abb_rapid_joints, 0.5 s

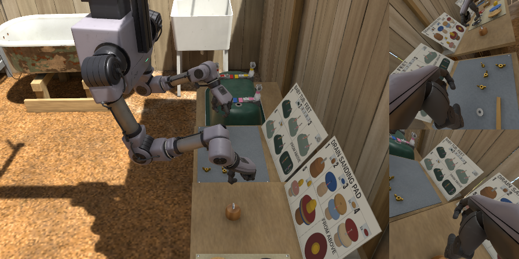R joints 10 -5 107 18 -88 -37, 495 -176 168, 0 0 -100, 76 66 0, 20, tips 15 22 108, 23 71 109, 5 44 74, -11 40 66, -27 38 59. L joints -17 9 133 25 -82 -24, 354 237 168, 0 0 -100, -83 55 0, 19, tips 16 -23 109, 23 -70 110, 5 -44 74, -11 -40 66, -27 -38 59. Torso joints 589. Base. Camera 550 -1112 1111, -19 77 -60, 98 22 -3
T_ROB_R: MoveAbsJ [9.5,-5.2,107.4,18.4,-87.9,-37.3], vmax, fine, tool0;
T_ROB_R: g_MoveTo 20.4;
T_ROB_R: Set_thumb [15.3,21.7,108.3];
T_ROB_R: Set_index [23.1,70.6,109.2];
T_ROB_R: Set_middle [5.0,43.6,74.2];
T_ROB_R: Set_ring [-11.3,40.0,65.8];
T_ROB_R: Set_little [-27.0,37.5,59.0];
T_ROB_L: MoveAbsJ [-16.8,9.2,132.9,25.4,-81.9,-24.1], vmax, fine, tool0;
T_ROB_L: g_MoveTo 19.5;
T_ROB_L: Set_thumb [15.6,-22.5,108.7];
T_ROB_L: Set_index [23.0,-70.4,109.9];
T_ROB_L: Set_middle [5.0,-43.6,74.0];
T_ROB_L: Set_ring [-11.3,-39.9,66.1];
T_ROB_L: Set_little [-27.0,-37.6,59.4];
Set_torso [589.4];
Set_base [0.0,0.0,0.0];

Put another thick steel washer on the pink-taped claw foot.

T_ROB_R: g_MoveTo 20.3;
T_ROB_R: Set_thumb [15.4,22.0,108.4];
T_ROB_R: Set_index [23.3,70.1,109.2];
T_ROB_R: Set_ring [-11.4,40.0,65.7];
T_ROB_R: Set_little [-27.4,37.7,58.7];
T_ROB_L: MoveAbsJ [-17.8,8.7,128.1,25.4,-76.7,-26.8], vmax, fine, tool0;
T_ROB_L: g_MoveTo 20.9;
T_ROB_L: Set_thumb [15.4,-22.3,109.0];
T_ROB_L: Set_index [23.0,-71.4,109.9];
T_ROB_L: Set_middle [5.0,-43.5,73.7];
T_ROB_L: Set_ring [-11.5,-39.8,65.6];
T_ROB_L: Set_little [-27.3,-37.5,59.0];
Set_base [0.1,-0.3,0.0];
